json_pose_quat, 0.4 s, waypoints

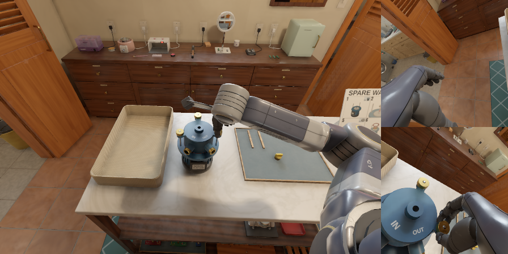R 492 -185 204, 2 0 -100, 91 -42 1, 17, tips 13 30 124, 25 59 125, 7 65 125, -10 43 56, -22 42 51. L 378 441 308, 0 0 -100, -94 -35 0, 96, tips 15 12 123, 21 -106 124, 4 -106 125, -13 -107 122, -28 -104 102. Base. Head -12 45. Camera 100 -3 638, 70 -15 -70, -21 -98 1
{"right": {"position": [0.492, -0.185, 0.204], "rotation": [0.003, 0.844, 0.537, 0.008], "gripper": 0.017, "thumb": [0.013, 0.030, 0.124], "index": [0.025, 0.059, 0.125], "middle": [0.007, 0.065, 0.125], "ring": [-0.010, 0.043, 0.056], "little": [-0.022, 0.042, 0.051]}, "left": {"position": [0.378, 0.441, 0.308], "rotation": [0.002, -0.821, 0.571, -0.001], "gripper": 0.096, "thumb": [0.015, 0.012, 0.123], "index": [0.021, -0.106, 0.124], "middle": [0.004, -0.106, 0.125], "ring": [-0.013, -0.107, 0.122], "little": [-0.028, -0.104, 0.102]}, "base": [0.000, 0.000, 0.000], "head": [-0.207, 0.787]}

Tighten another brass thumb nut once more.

{"right": {"position": [0.492, -0.187, 0.204], "rotation": [0.000, 0.850, 0.527, 0.005], "gripper": 0.004, "thumb": [0.013, 0.029, 0.124], "index": [0.025, 0.058, 0.125], "middle": [0.007, 0.064, 0.125], "ring": [-0.010, 0.042, 0.056], "little": [-0.021, 0.041, 0.052]}}
